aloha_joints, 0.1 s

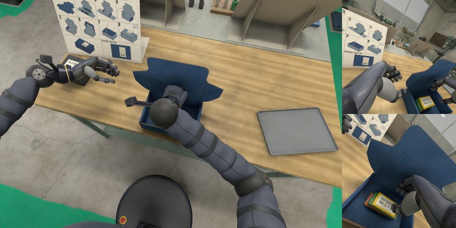R joints 43 11 -61 107 8 -97 61, 511 20 984, 6 1 -100, 100 3 6, 35, tips 15 21 125, 21 71 126, 4 71 126, -12 71 122, -27 77 109. L joints 12 56 -16 98 107 -40 16, 543 253 1035, 3 -88 -47, -100 -3 0, 26, tips 15 -26 124, 21 -67 125, 4 -67 125, -13 -68 121, -27 -70 109. Torso joints 790. Base. Camera 254 -60 1527, 37 11 -92, 28 -96 -1
[0.212, 0.971, -0.279, 1.703, 1.867, -0.703, 0.285, 0.27, 0.015, -0.026, 0.124, 0.021, -0.067, 0.125, 0.004, -0.067, 0.125, -0.013, -0.068, 0.121, -0.027, -0.070, 0.109, 0.752, 0.198, -1.064, 1.872, 0.145, -1.696, 1.070, 0.36, 0.015, 0.021, 0.125, 0.021, 0.071, 0.126, 0.004, 0.071, 0.126, -0.012, 0.071, 0.122, -0.027, 0.077, 0.109, 0.790, 0.000, 0.000, 0.000]

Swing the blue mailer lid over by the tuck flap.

[0.213, 0.972, -0.280, 1.704, 1.866, -0.702, 0.286, 0.27, 0.015, -0.026, 0.124, 0.021, -0.067, 0.125, 0.004, -0.067, 0.125, -0.013, -0.067, 0.121, -0.028, -0.069, 0.109, 0.821, 0.185, -1.043, 1.960, 0.104, -1.773, 1.057, 0.29, 0.015, 0.025, 0.125, 0.021, 0.067, 0.126, 0.004, 0.067, 0.126, -0.012, 0.068, 0.122, -0.027, 0.072, 0.109, 0.790, 0.000, 0.000, 0.000]
